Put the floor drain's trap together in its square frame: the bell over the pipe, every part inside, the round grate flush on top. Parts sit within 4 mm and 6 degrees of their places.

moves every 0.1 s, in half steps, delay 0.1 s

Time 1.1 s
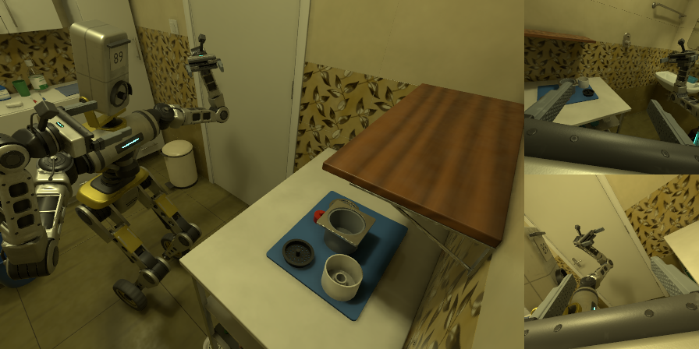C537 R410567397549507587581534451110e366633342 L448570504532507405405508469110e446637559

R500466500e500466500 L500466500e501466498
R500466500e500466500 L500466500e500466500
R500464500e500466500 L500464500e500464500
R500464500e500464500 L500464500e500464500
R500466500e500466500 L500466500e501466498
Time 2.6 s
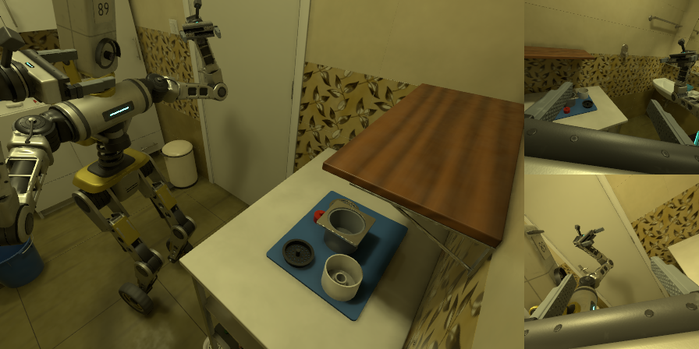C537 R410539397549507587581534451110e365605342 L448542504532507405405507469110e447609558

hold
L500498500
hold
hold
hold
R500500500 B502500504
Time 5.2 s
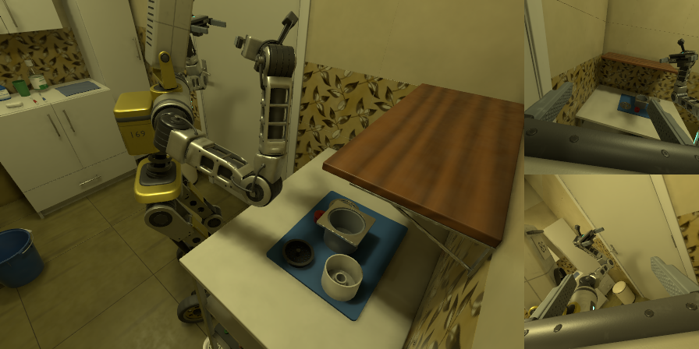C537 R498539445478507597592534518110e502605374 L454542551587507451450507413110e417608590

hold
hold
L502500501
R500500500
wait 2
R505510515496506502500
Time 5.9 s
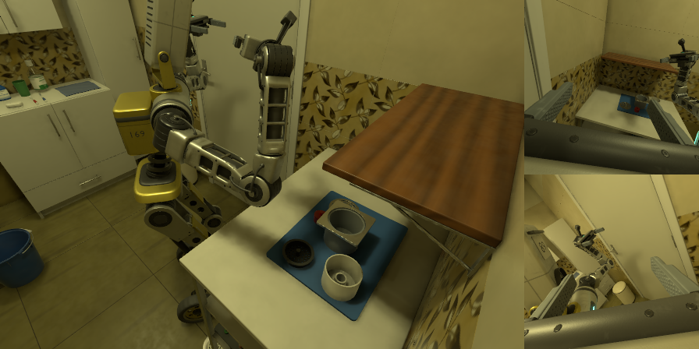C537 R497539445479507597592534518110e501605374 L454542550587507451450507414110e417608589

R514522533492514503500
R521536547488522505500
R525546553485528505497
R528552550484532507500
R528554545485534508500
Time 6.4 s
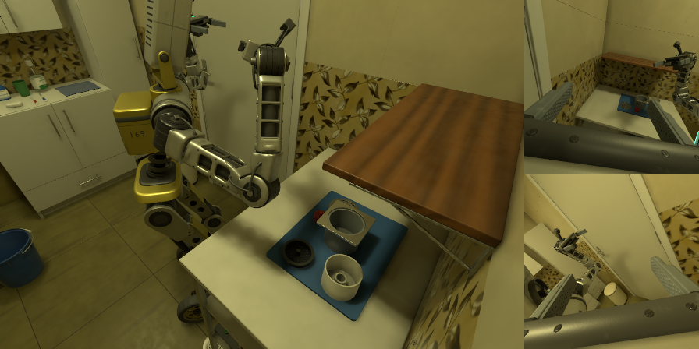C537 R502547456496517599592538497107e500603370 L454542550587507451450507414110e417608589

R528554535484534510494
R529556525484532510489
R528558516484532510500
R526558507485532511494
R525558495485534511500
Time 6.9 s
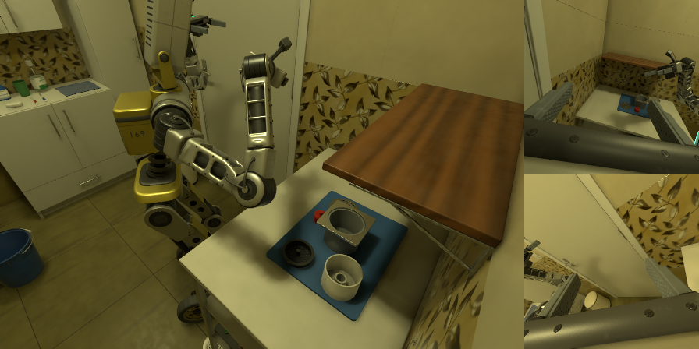C537 R510563463524532592582544463090e497600366 L454542550587507451450507414110e417608589

R527560487485534511495
R526562475487532512500
R526564467485532514495
R524564457485532514500
R525564450487532515494
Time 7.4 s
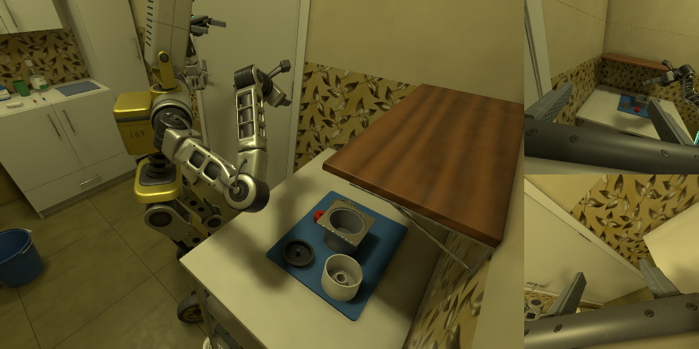C537 R517580457546548575560545434080e491599359 L454542550587507451450507414110e417608589

R525568437487532515500
R524568429487532515494
R524566420488532516500
R523568415487530518495
R526566409487528518500
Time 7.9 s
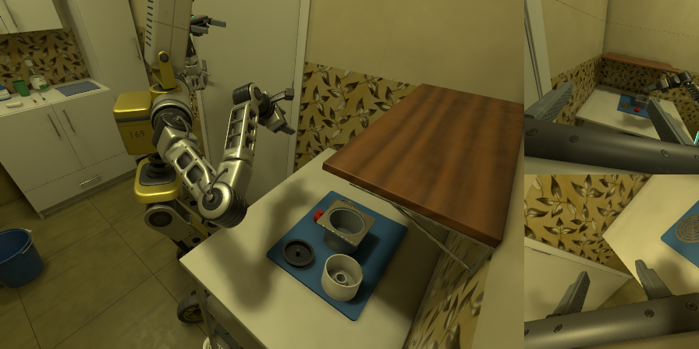C537 R524598438557563553530544415063e474596346 L454542550587507451450507414110e417608589

R524564405488526516494
R521562405490526518500
R521558405490524518495
R524556402490522518500
R524556402490522518494
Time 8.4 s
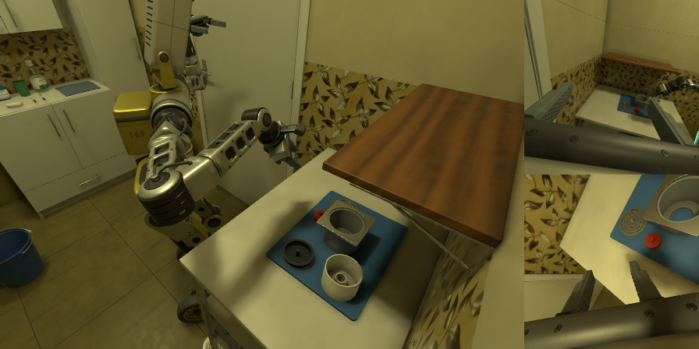C537 R531616412556577532502537407052e454578339 L454542551587507451450507414110e417608589

R524554402490520518500
R524552402490518518497
R524552402489518519500
R525552403489518519500
R530552404489516519500
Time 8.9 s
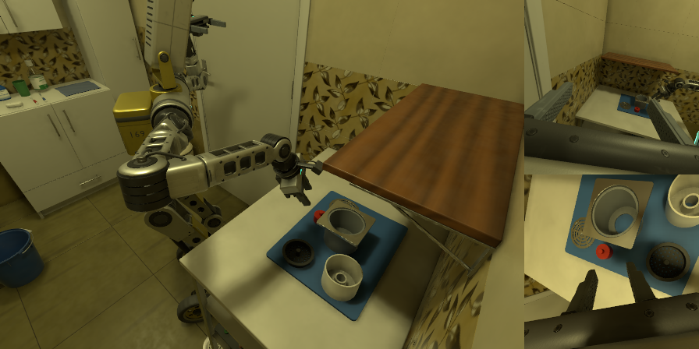C537 R537630385545588515479527406043e452575339 L454542550587507451450507414110e417608589

R532550404489514519500
R535548407487514521500
R538548409488514524500
R540546416488512524500
R540540426487510521500
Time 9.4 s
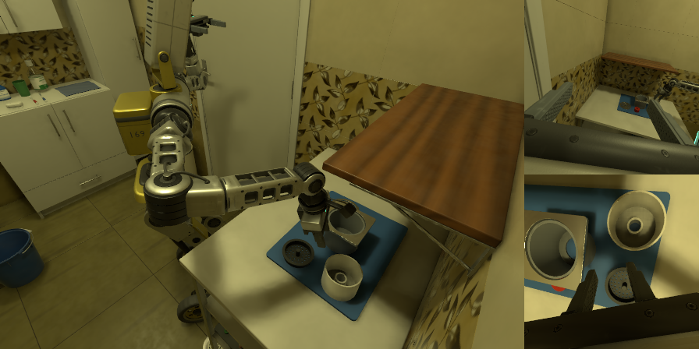C537 R547644359527596501463511408043e464591341 L454542550587507451450507414110e417608589

R534530448488506516500
R525520468492504512500
R515506486
R505500497497500500500
hold
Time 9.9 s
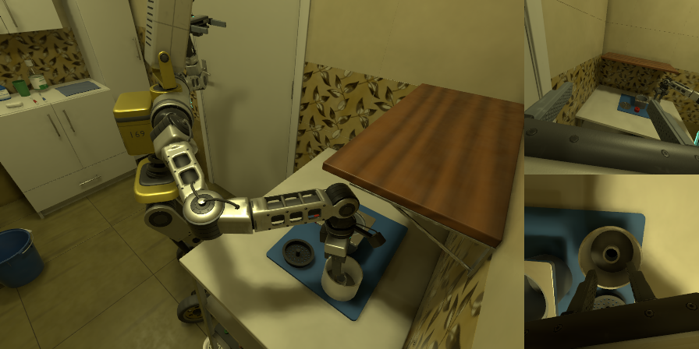C537 R553650349515599494458501409043e473601346 L454542550587507451450507414110e417608589

hold
hold
hold
R504516498
R507536495
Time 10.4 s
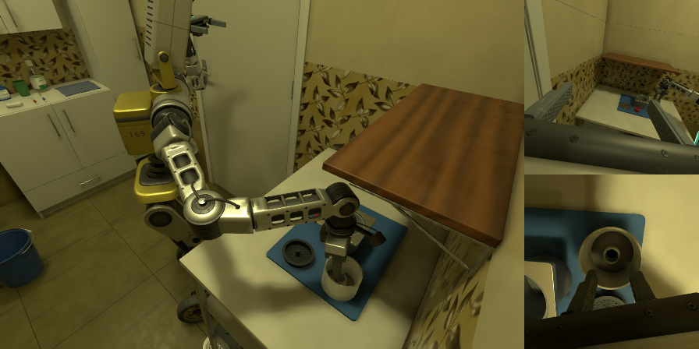C537 R553651349516599493458500409043e473602346 L454542551587507451450507414110e417608589

R510552495e508512507
R511554494
R510544495
R505532497
R504524498
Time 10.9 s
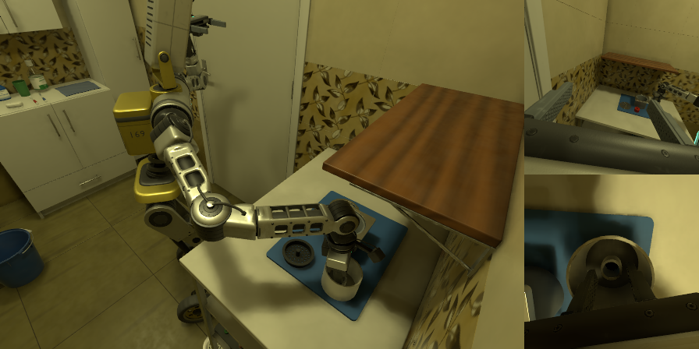C537 R556664347515599493458500409043e475606348 L454542550587507451450507414110e417608589

R504520498
R503512500
hold
R500500500
R500500500500502500460
R500500500500502500460
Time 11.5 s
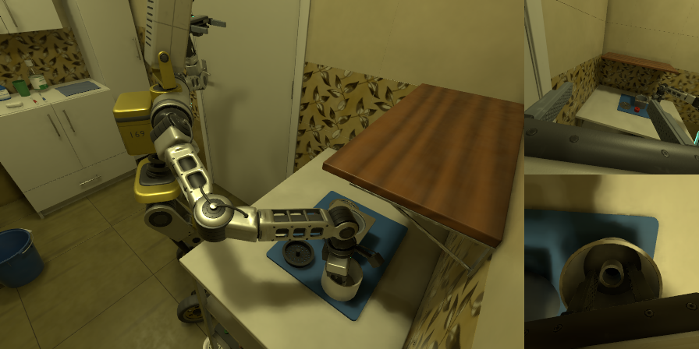C537 R556666347515599493458500409043e476607349 L454542550587507451450507414110e417608589

R500500500500500500460
R500498500500500500490
R500498500500500500490
R500500500500500500490
R500500500
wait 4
R500480500
R500458500500498500500
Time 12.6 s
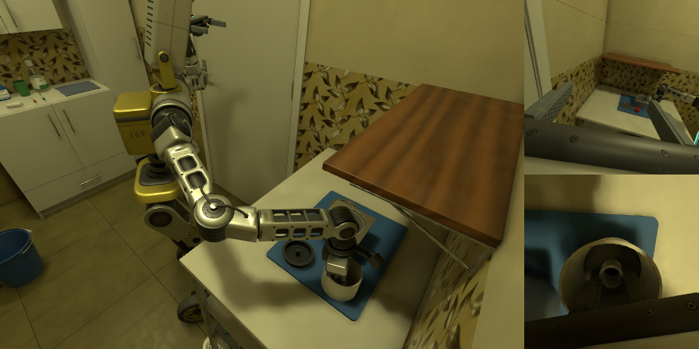C537 R556666347515599493458500409030e476606349 L454542550587507451450507414110e417608589

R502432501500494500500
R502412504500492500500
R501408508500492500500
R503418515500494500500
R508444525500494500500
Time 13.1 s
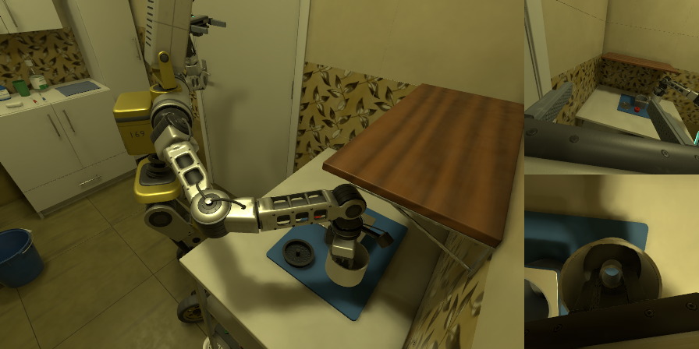C537 R556645348516599494463500407030e477601348 L454542550587507451450507414110e417608589

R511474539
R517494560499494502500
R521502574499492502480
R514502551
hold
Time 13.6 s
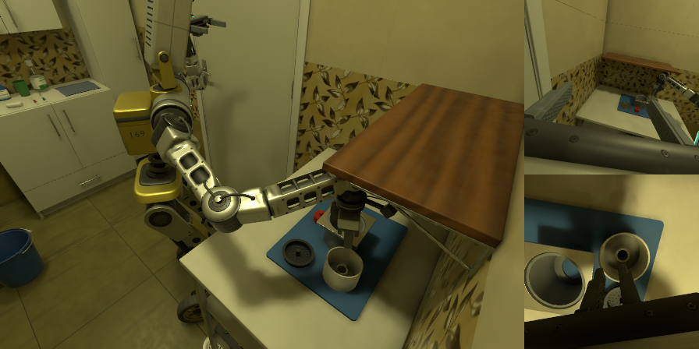C537 R561640363516599494468499405000e483604353 L454542551587507451450507414110e417608589

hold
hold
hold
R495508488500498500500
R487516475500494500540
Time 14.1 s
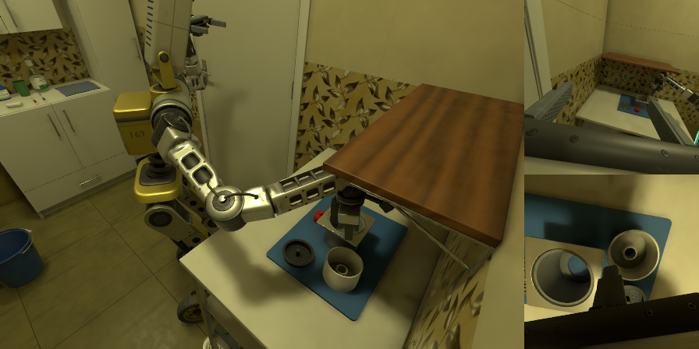C537 R561640363516599494468500405000e483603352 L454542551587507451450507414110e417608589

R482526466500492500500
R482534463501490498528
R486534470501492498500
R492528482500494500500
R495516493
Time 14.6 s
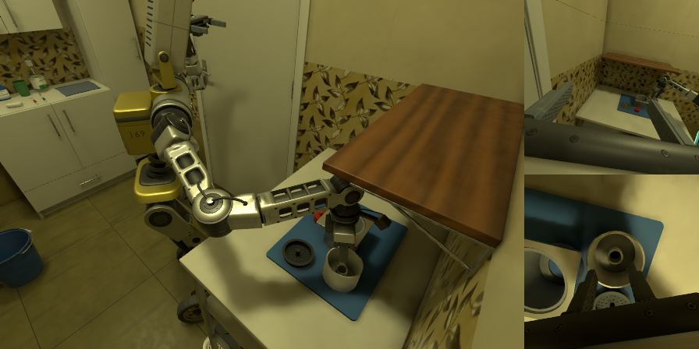C537 R556648354517599496475500403043e476602348 L454542550587507451450507414110e417608589

hold
R500500500
hold
R500504500
R503518500
R506536500
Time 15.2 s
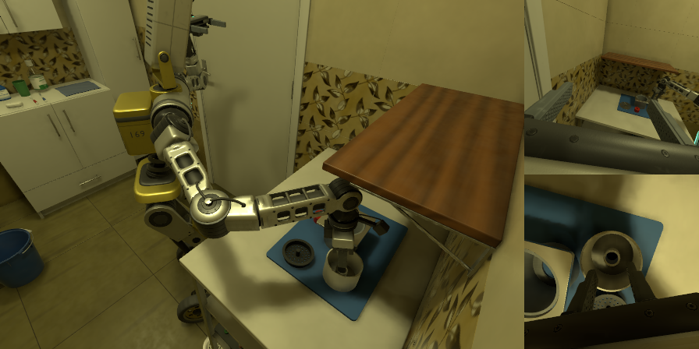C537 R556650354517599496476500403043e476603348 L454542550587507451450507414110e417608589

R507552498
R507556498
R506546500
R504532498
R504524498
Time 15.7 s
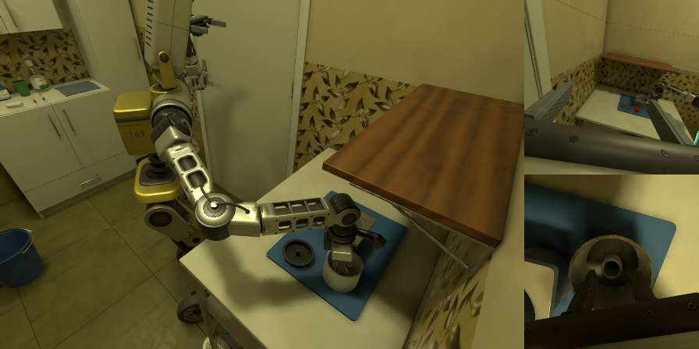C537 R558663354516599496476500403043e477607350 L454542550587507451450507414110e417608589

R503522500
R502514501
hold
hold
R500498500500502500460
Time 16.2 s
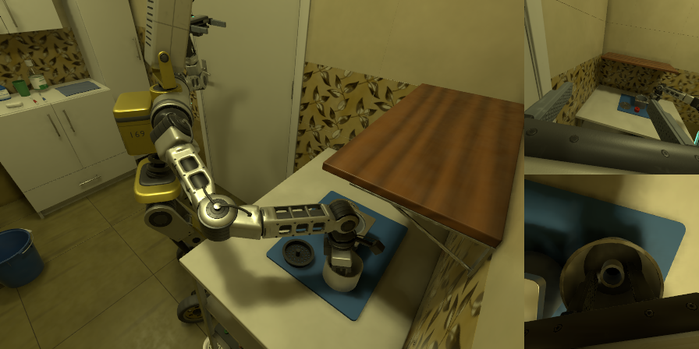C537 R558667354516599496476500403043e477608350 L454542550587507451450507414110e417608589

R500500500500502500460
R500500500500500500460
R500500500500498500490
R500500500500500500490
R500500500500500500490
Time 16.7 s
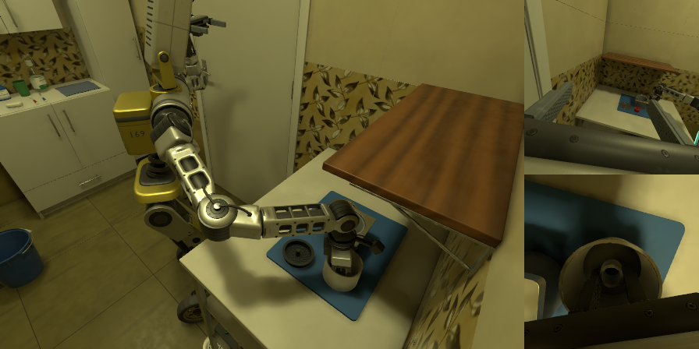C537 R558666354516599495476500403031e477608350 L454542550587507451450507414110e417608589

hold
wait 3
R492490491
R486478483
R487458484
R491440489
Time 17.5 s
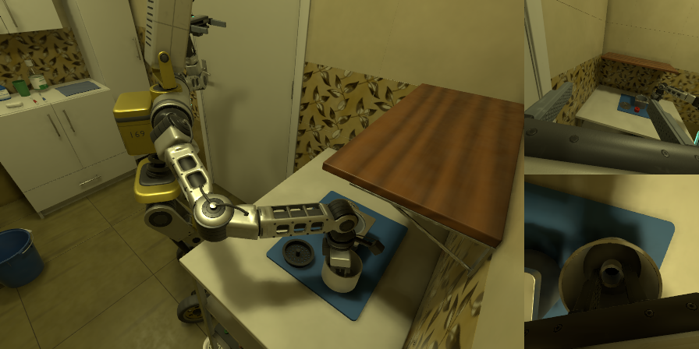C537 R556662351516599496476500403031e475605348 L454542550587507451450507414110e417608589

R494418492
R495408496
R501422508
R506448524
R515474550
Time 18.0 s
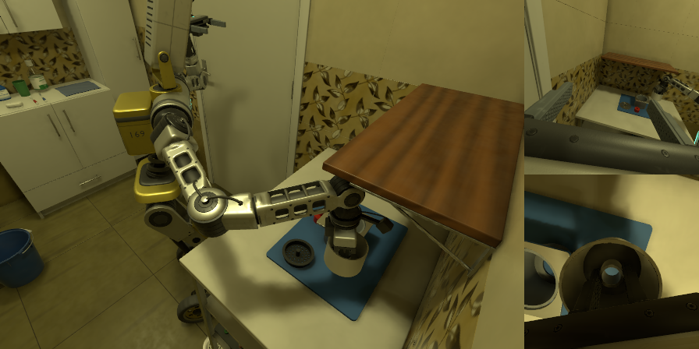C537 R556642352516599496476500403031e476601347 L454542550587507451450507414110e417608589

R526492575
R531500593
R533502600
R531502595
R528502584
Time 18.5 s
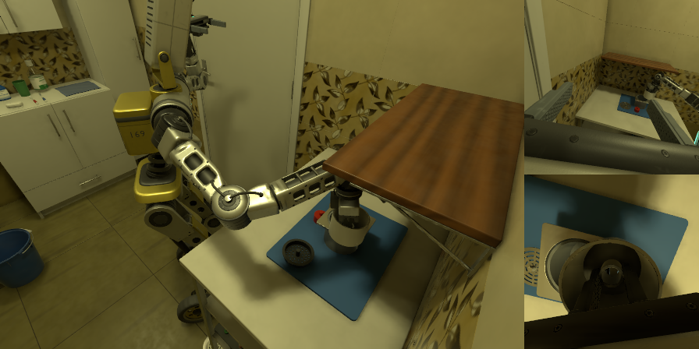C537 R564641376516599495476499403031e488606358 L454542550587507451450507414110e417608589

R520500562
R513500537
R504500517
R502500504
hold
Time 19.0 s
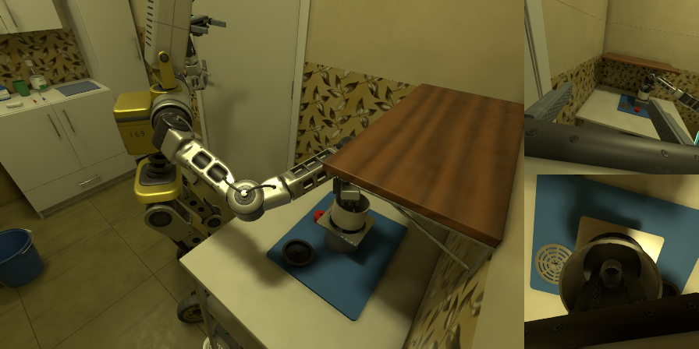C537 R567641386516599495476499403031e493608364 L454542550587507451450507414110e417608589

R500500500
hold
R498502499
R498506499
R498516499
R500528500
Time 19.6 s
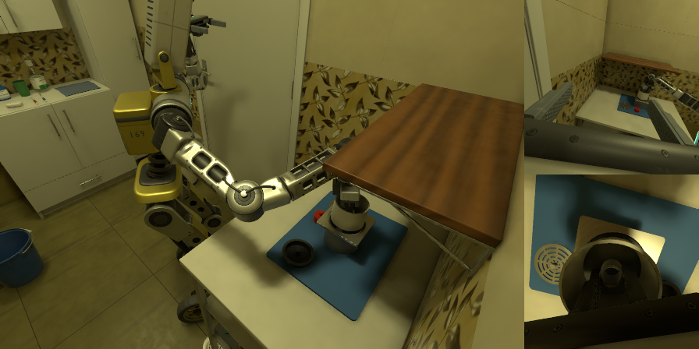C537 R567643386516599496476500403031e493608363 L454542550587507451450507414110e417608589

R500544500
R500556500
R498564499
R500566500
R500558500
